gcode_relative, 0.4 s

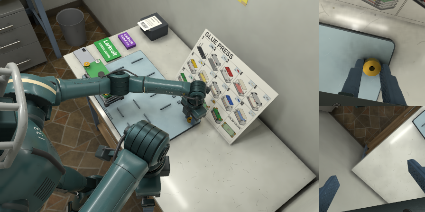R 404 -103 437, 0 0 -100, 0 100 0, 110. L 616 293 34, 0 -1 -100, 50 -87 1, 27. Base. Camera 394 -297 1054, 7 54 -84, 100 -8 4

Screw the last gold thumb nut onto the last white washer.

T2 G91 G1 X0.6 Y0.7 Z6.2 A0.0 B0.0 C0.0 S20.6
